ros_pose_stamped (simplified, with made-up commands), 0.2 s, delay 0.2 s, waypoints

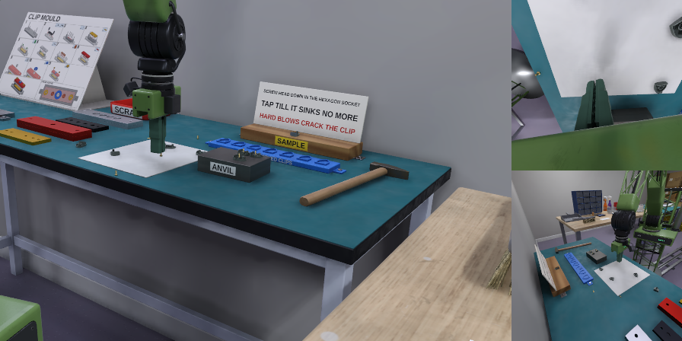R 753 24 23, -1 0 -100, 100 -9 -1, 1. Camera -232 -471 338, 92 26 -30, 29 -96 5
pose: {position: {x: 0.7529, y: 0.0242, z: 0.0227}, orientation: {x: -0.739, y: -0.674, z: 0.003, w: 0.003}}
gripper: {position: 0.0014}

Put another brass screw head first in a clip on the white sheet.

pose: {position: {x: 0.8362, y: -0.0133, z: 0.0264}, orientation: {x: -0.717, y: -0.697, z: 0.001, w: 0.002}}
gripper: {position: 0.0000}
